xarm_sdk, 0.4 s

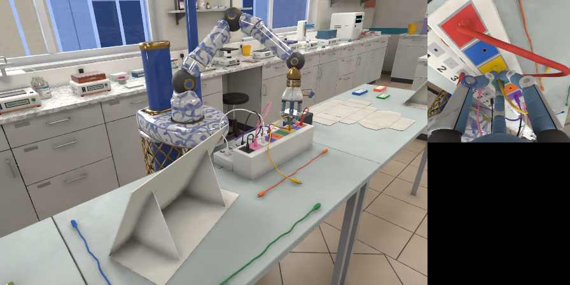R 418 293 148, 9 -15 -98, 52 -84 17, 2, tips 0 -9 147, 7 5 146, -7 7 146. Base. Camera 1073 -686 593, -70 58 -42, 65 76 -4
arm.set_servo_cartesian([418.1, 293.4, 148.3, 170.0, 0.4, 31.9])
arm.set_gripper_position(13)
arm.move_thumb(0.0, -8.7, 146.8)
arm.move_index(7.4, 4.7, 146.4)
arm.move_middle(-7.3, 6.6, 146.3)
base.move(0.0, 0.0, 0.0)

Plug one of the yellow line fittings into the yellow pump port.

arm.set_servo_cartesian([418.7, 294.7, 143.8, 170.0, 0.4, 31.9])
arm.set_gripper_position(8)
arm.move_thumb(0.0, 6.5, 138.5)
arm.move_index(-9.7, -5.8, 134.7)
arm.move_middle(8.4, -4.9, 134.6)
base.move(0.0, 0.1, 0.0)
